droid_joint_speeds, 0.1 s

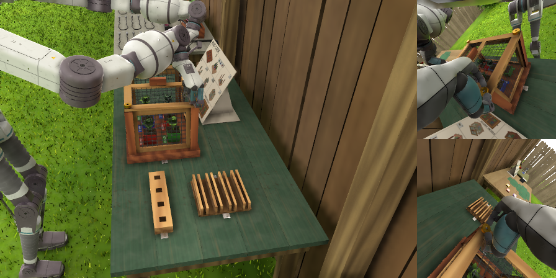R joints 77 27 -76 80 41 -111 119, 782 -184 246, -1 2 -100, 26 -96 -2, 9, tips 21 37 132, 26 77 135, 9 56 78. L joints 83 22 -74 43 110 -98 -108, 789 168 247, 1 -2 -100, 62 78 -1, 10, tips 26 -35 133, 26 -77 135, 9 -55 79. Torso joints 564. Base. Camera 575 -1374 939, 18 80 -58, 98 -20 3

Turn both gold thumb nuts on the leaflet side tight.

[0.03, 0.08, -0.10, 0.17, -0.08, 0.15, -0.31, 0.91, -0.002, -0.010, 0.000, -0.002, 0.010, 0.004, 0.000, 0.000, 0.000, -0.10, 0.24, 0.13, 0.39, 0.03, 0.38, 0.69, 0.90, 0.000, 0.000, 0.000, 0.009, -0.015, 0.004, 0.000, 0.000, 0.000, 0.000, 0.000, 0.000, 0.00]
